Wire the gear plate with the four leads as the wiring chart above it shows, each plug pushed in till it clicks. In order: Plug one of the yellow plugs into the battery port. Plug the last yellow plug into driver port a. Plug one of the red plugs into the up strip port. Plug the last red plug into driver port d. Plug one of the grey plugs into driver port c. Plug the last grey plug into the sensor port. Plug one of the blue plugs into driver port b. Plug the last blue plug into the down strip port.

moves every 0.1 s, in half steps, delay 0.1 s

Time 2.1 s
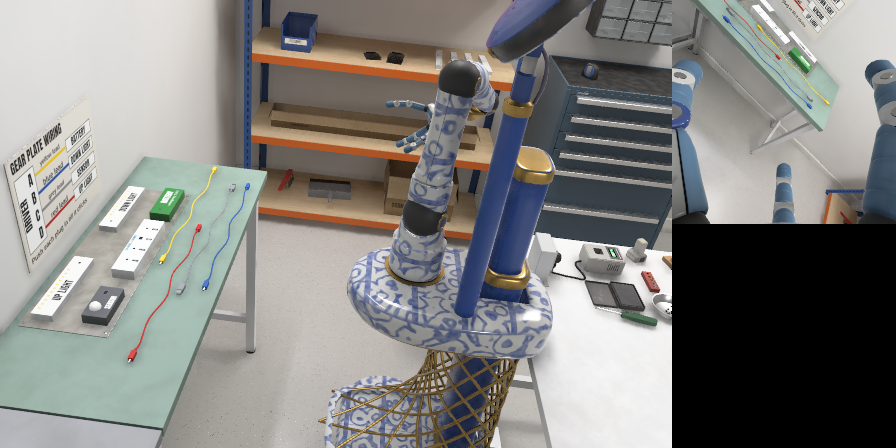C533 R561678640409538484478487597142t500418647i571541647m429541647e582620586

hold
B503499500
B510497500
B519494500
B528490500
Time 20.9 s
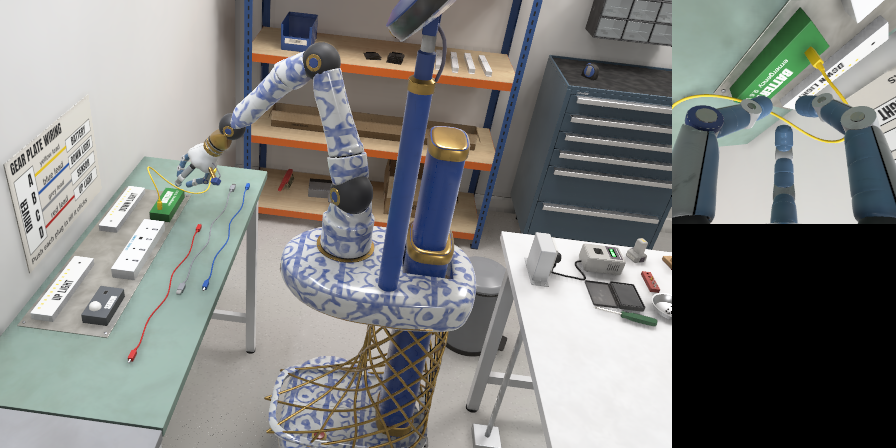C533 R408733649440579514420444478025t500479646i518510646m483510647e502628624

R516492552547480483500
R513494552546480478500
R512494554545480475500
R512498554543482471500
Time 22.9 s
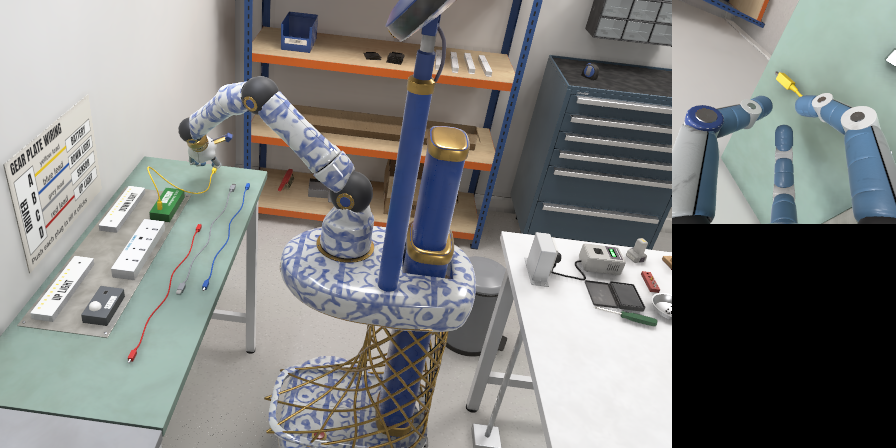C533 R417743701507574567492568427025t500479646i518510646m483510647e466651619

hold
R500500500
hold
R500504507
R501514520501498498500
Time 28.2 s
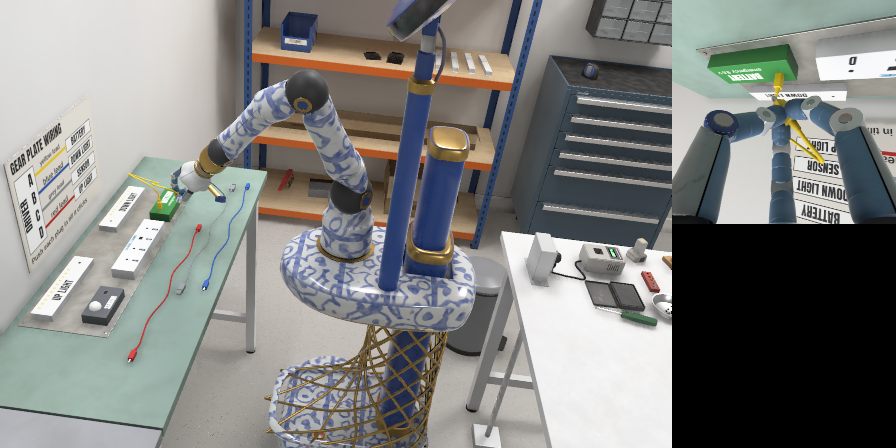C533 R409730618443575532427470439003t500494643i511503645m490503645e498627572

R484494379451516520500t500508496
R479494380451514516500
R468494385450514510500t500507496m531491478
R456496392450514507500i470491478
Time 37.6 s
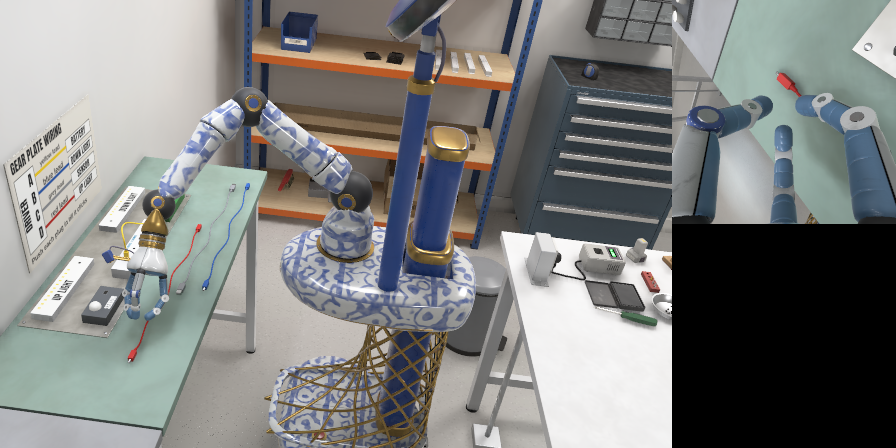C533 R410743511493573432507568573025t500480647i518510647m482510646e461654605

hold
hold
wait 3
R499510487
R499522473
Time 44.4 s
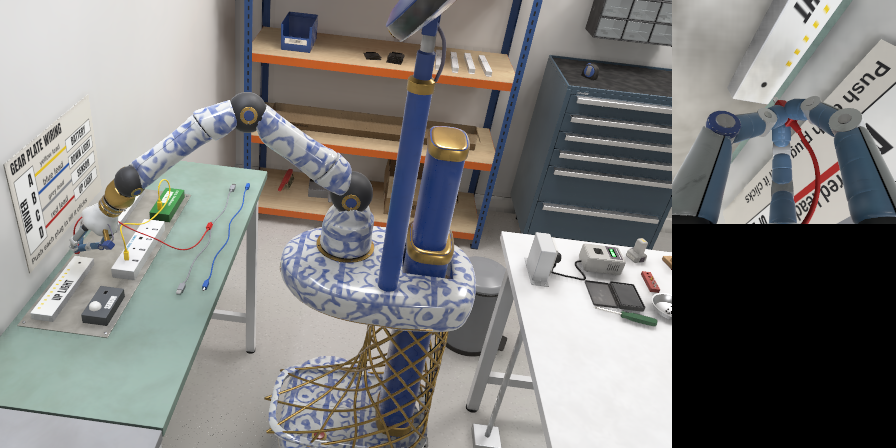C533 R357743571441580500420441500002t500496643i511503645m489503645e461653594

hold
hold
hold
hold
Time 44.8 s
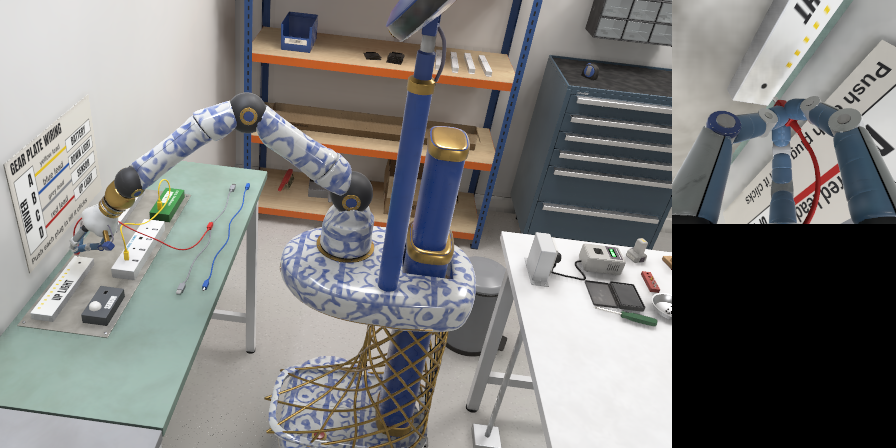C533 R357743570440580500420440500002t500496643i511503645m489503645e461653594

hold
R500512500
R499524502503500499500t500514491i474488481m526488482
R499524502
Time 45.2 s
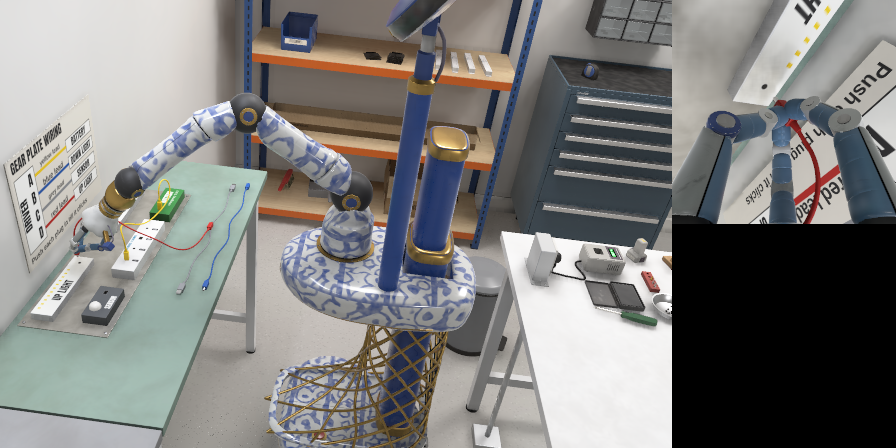C533 R357745570441580500420441500002t500496643i511503645m489503645e460654593

R502516501
R502510501
R500510500
R500510500
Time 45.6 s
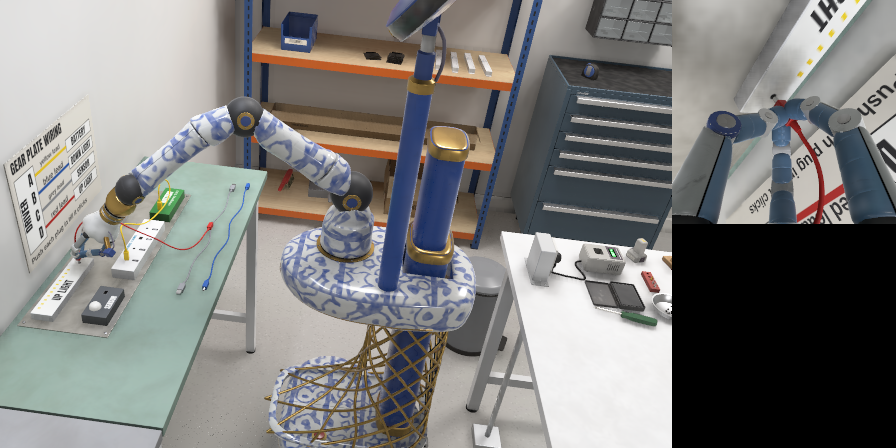C533 R357748571441580501420441499002t500496643i511503645m489503645e459655592

R499510502
hold
R497506501
hold
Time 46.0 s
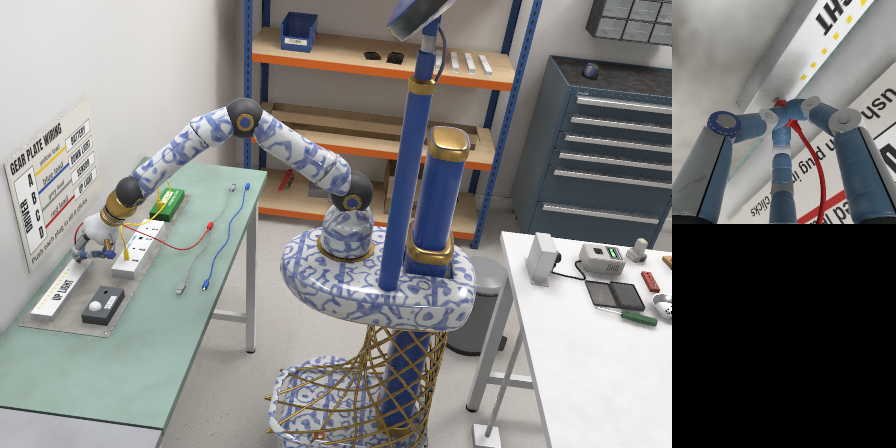C533 R357749571440580501420440499002t500496642i510503645m489504645e459655591

hold
R497512501
R497520501
R497524501
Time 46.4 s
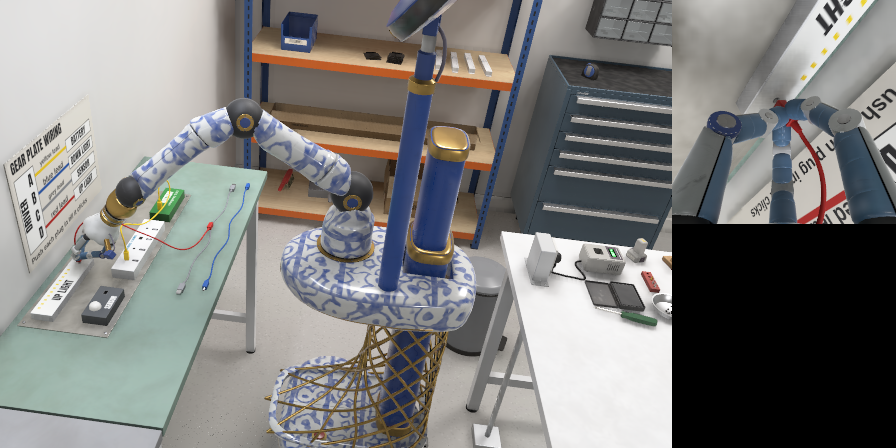C533 R357749571440580501420440499002t500497642i510504645m489504645e459656591

R494524501
R494518501
R494518501i473487480m526487481
hold
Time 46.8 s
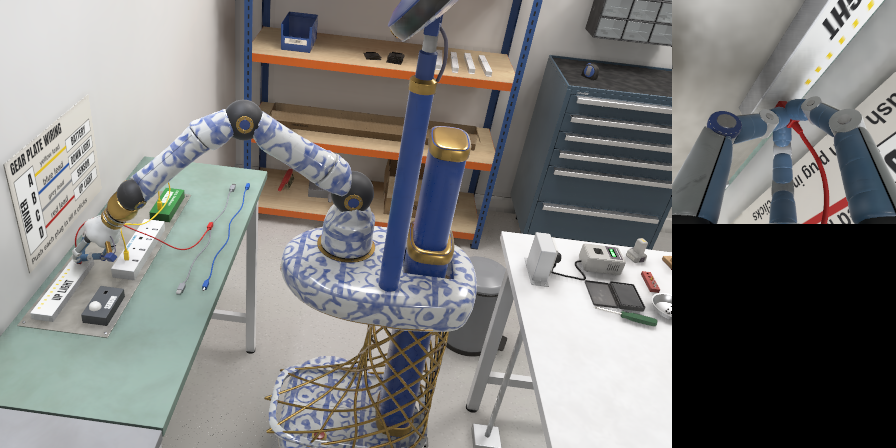C533 R357751571440580501420440499001t500497642i510504645m489504645e458656590

Rt500513492
R494516501
R497504501
R500494500
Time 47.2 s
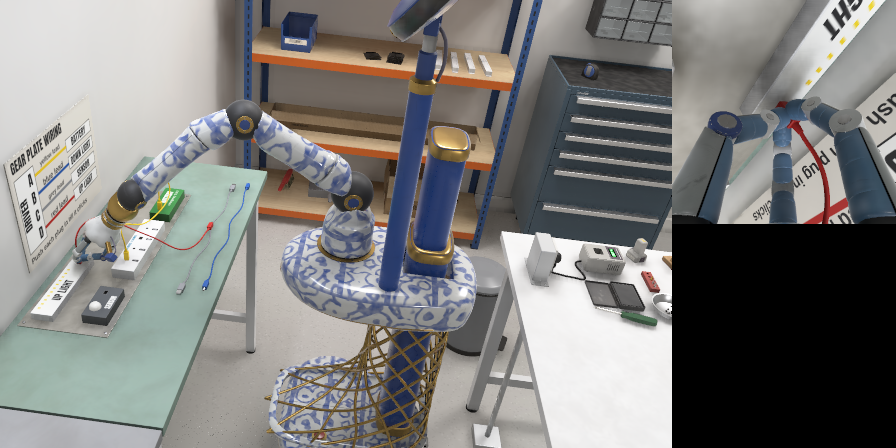C533 R357751571440580501420440499001t500497642i510504645m489504645e459656590

R500494500i474487481
R500494500t500513492i475488482m525489482
hold
Rt500512492i476490483m524490484
R500496500t500509494i481492488m518492489
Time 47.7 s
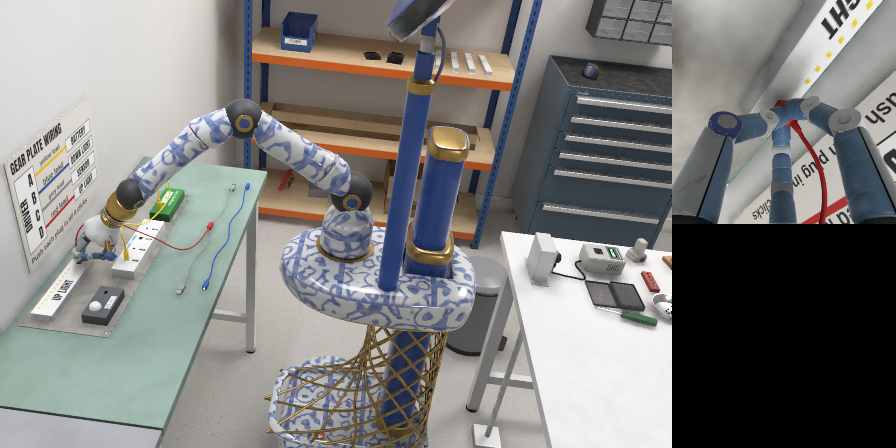C533 R357751571441581501419441499002t500497643i511503645m489503645e459655591

R500498500t500503498i493497497m507497497
R500502500t500499500i501500500m500501500
Rt500499500i501501500m499501500
Rt500499499i501501499m499501499
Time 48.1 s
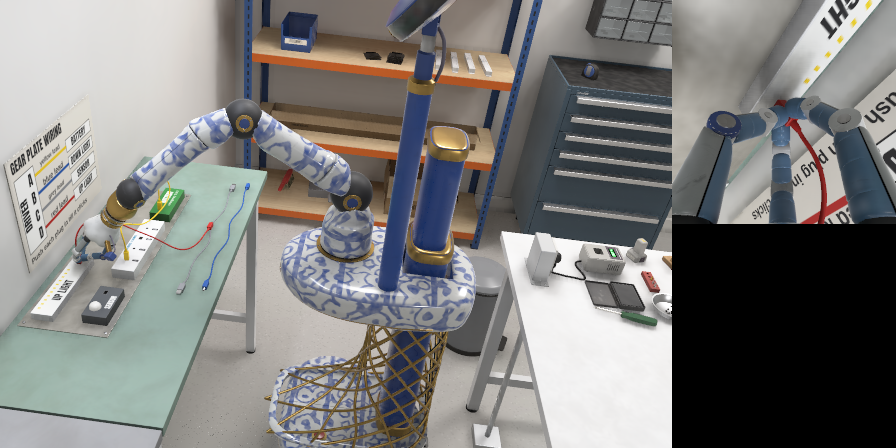C533 R357750571441580501420441499004t500495643i512503646m488504646e459656591

Rt500498500i501501499m499501499
Rt500496500i503502499m497502499
hold
Rt500496501i501501501
R506494499t500491502i503503501m497503501
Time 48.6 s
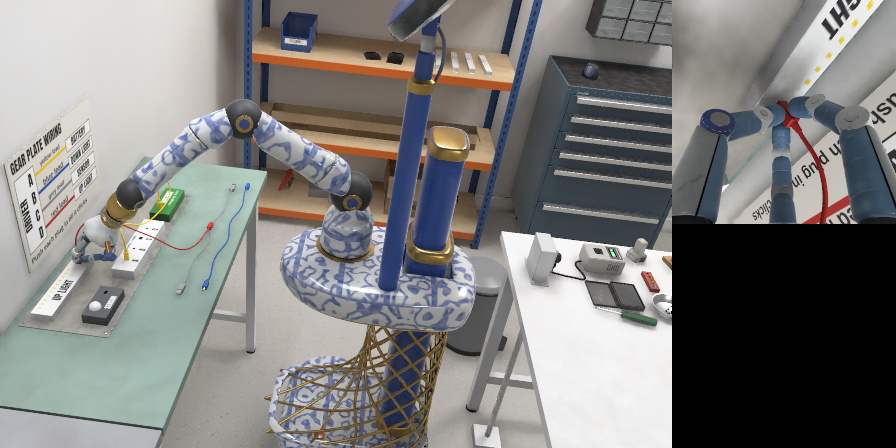C533 R357751571441580501420441499011t500492643i515505645m485506645e459656591

R512484501t500491503i502504501m499503501
R519472500t500492502m499503501
R527462499t500496502
R534450499t500497501
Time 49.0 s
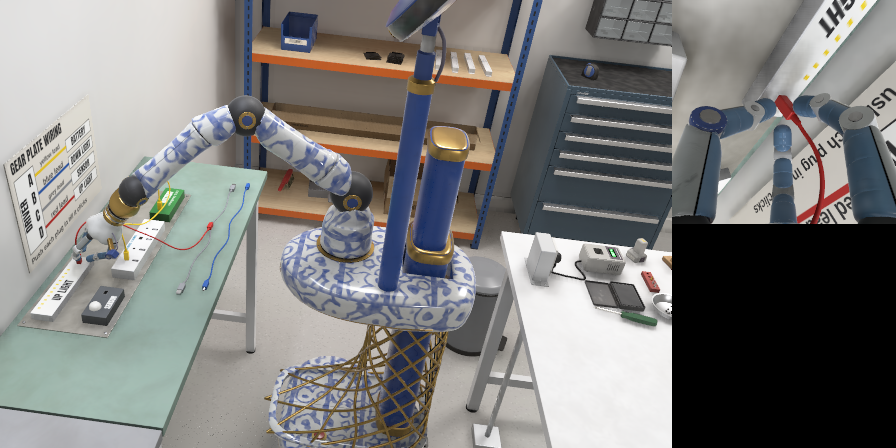C533 R360746571440580501420440499022t500482646i517509646m483509646e463650591

R542440499
R540442500506496499500e541456510
R534452499520490499500m500501501e534466499
R534456499534486496500
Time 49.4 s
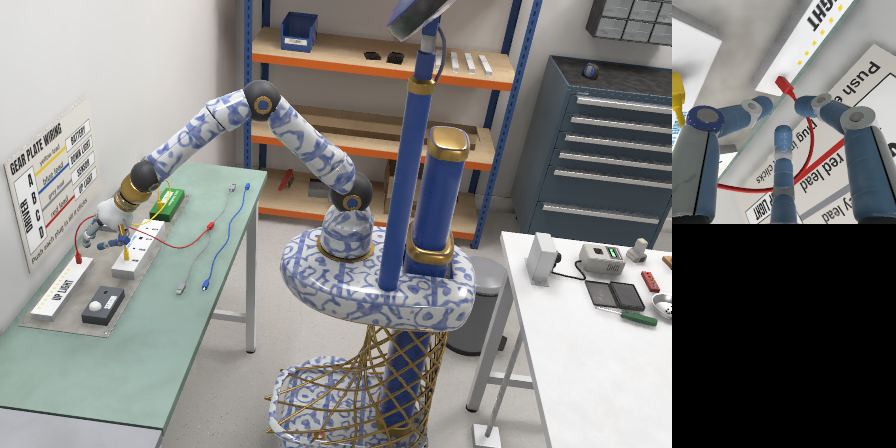C533 R368736570440580501420440497024t500480647i517510646m483509646e470642592

R539450499542482494500
R547448502547480490500
R554454509549480487500
R558464517550478483500
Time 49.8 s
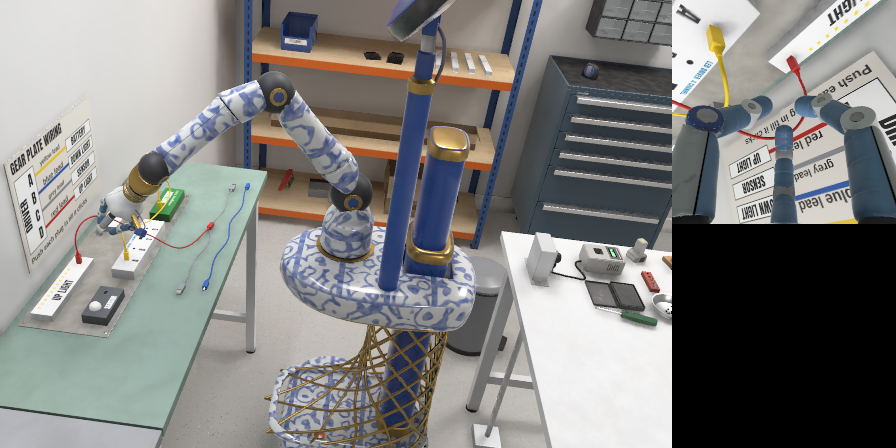C533 R378724571442579519420450466025t500480647i517510646m483510647e480634587

R560478525548478479500
R560492533545480475500
R558508536544480469500
R554520541542480465500
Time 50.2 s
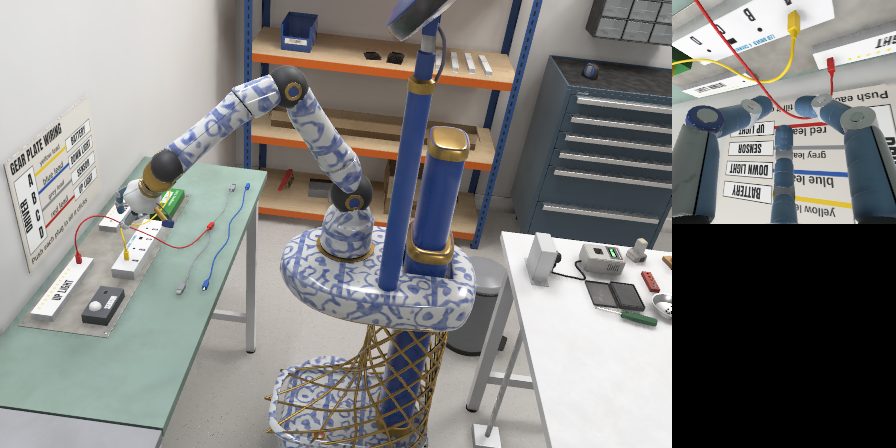C533 R389720577448578535422474443025t500479647i517510646m483510647e485631586

R552526544540482464500
R548528546537482462500
R546532547533482457500
R541534546530482455500
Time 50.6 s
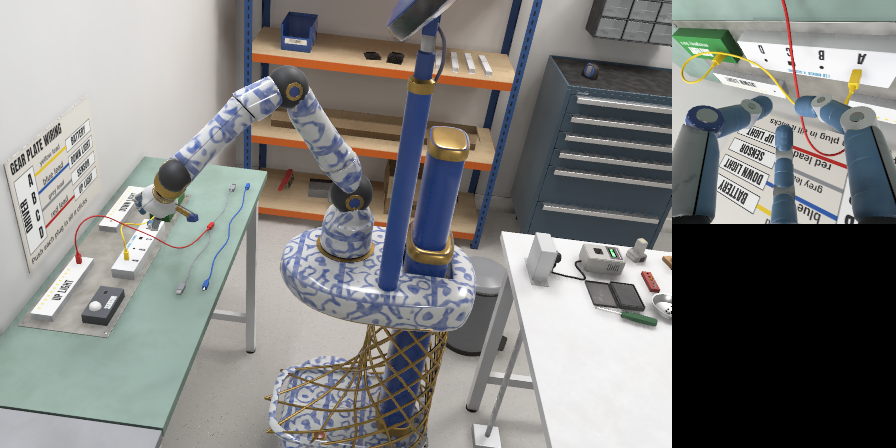C533 R401725586462577552430513429025t500479647i517510646m483510647e484632586

R540534548526482453500
R538534547522484452500
R536536548519484450500
R533538548514484449500
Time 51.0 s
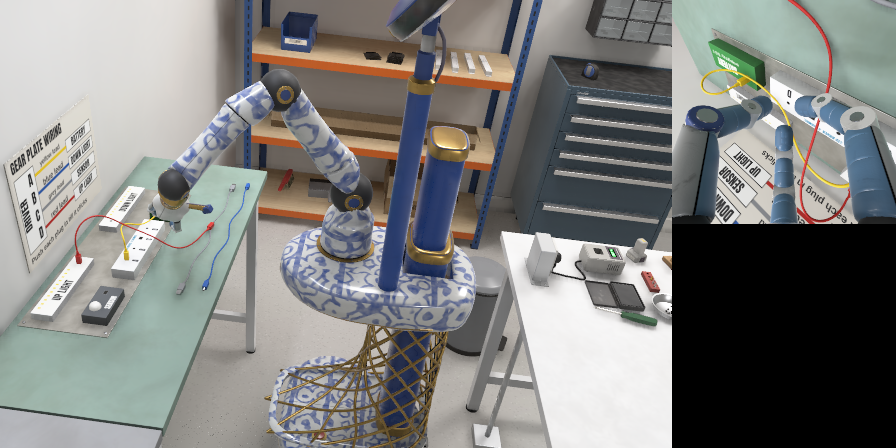C533 R410732597480575563451548427025t500479647i517510646m483510647e479635587

R531536547510484449500
R528532545505486453500
R523528537502488461500
R517520525500492474500
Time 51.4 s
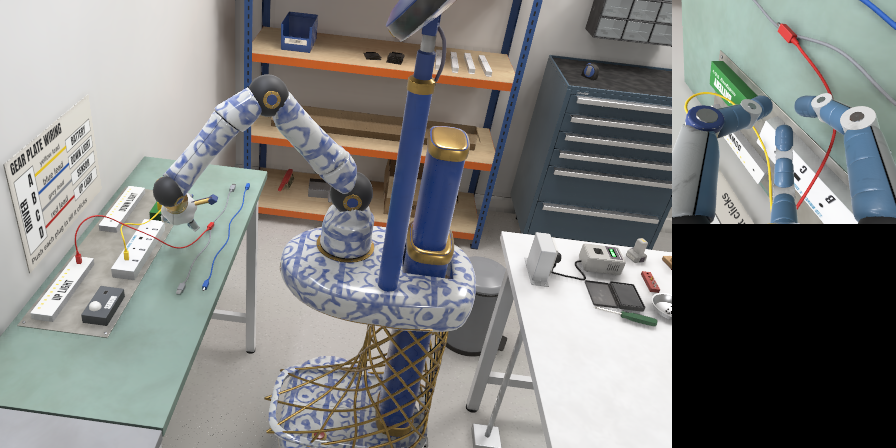C533 R418741608502574568485567427025t500479647i517510646m483510647e471641592

R507508512501498488500
hold
R500500500500500500500
hold
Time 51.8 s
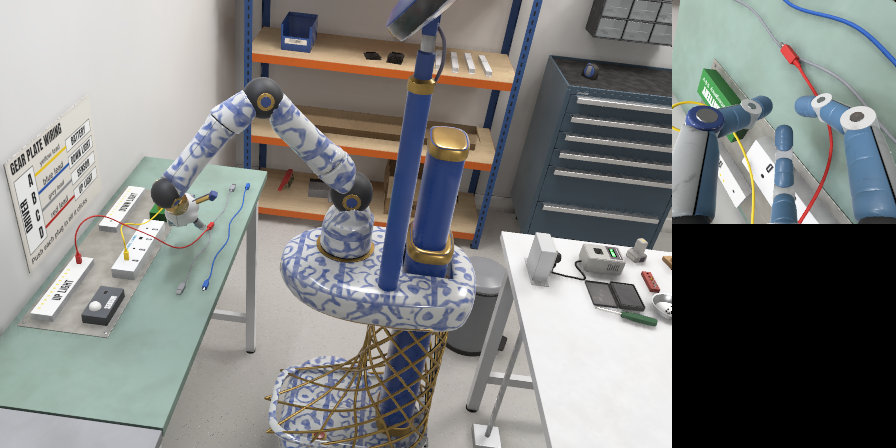C533 R420743611507573568493568427025t500479647i517510646m483510647e470642592

R504504508500504500500
R513512523500508500500e496504517
R521518538500512500500
R526522544500516500500
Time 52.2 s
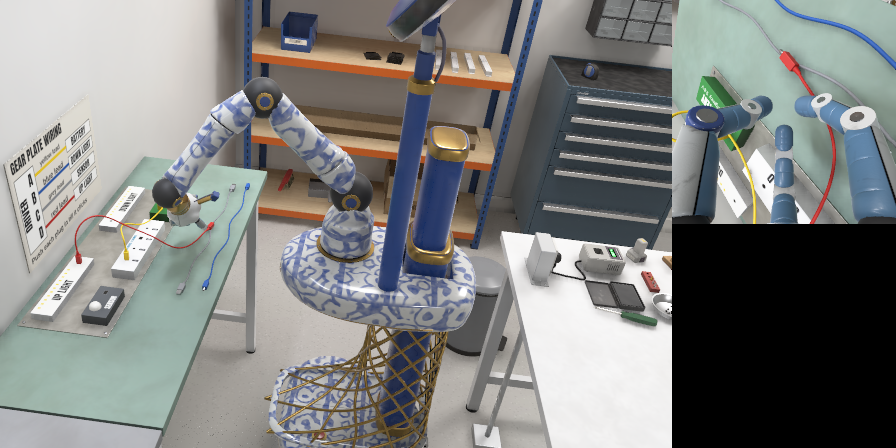C533 R422745614510573568490568428025t500479647i517510646m483510647e470642594

R526524544500516500500
R525528545500516500500
R522530539500514500500
R515532529
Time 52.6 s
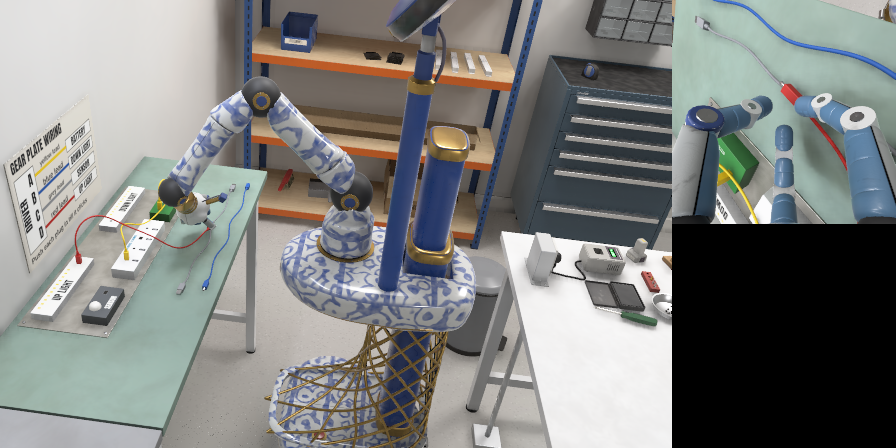C533 R428751625518573566480568430025t500479647i517510646m483510647e468645599

R508528517500504500500
R503522507
R502516501
R500510500
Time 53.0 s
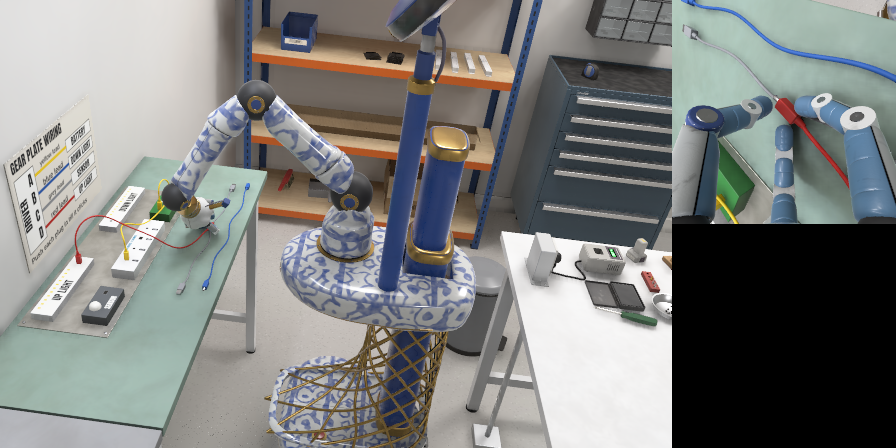C533 R429756627520573566479568430025t500479647i517510646m483510647e465647600

R500506500t500505500i496498500m505497500
R500504500
R500504500t500505500m505498500
Rt500505500i496498500m505498500
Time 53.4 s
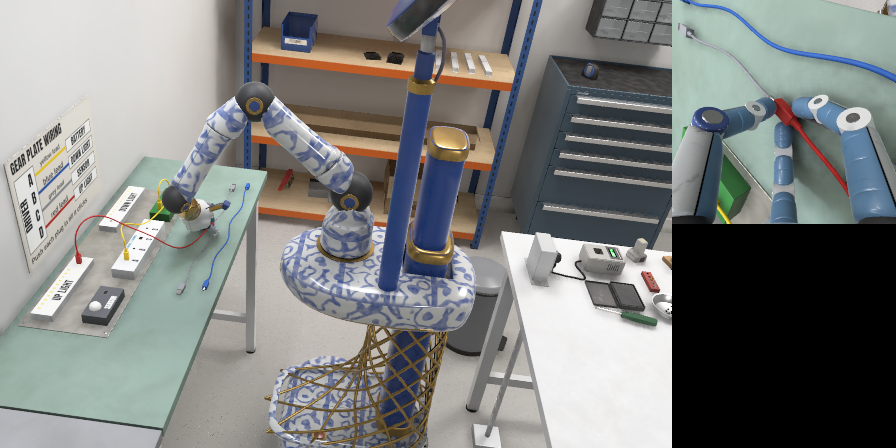C533 R429758627519573566479568430015t500484647i514508646m487507647e465648600

R500502500t500505500i496498500m505498500
R502504501t500505500i500501500m501500500
Rt500506497i492496496m509496495
Rt500513492i483492489m518491488
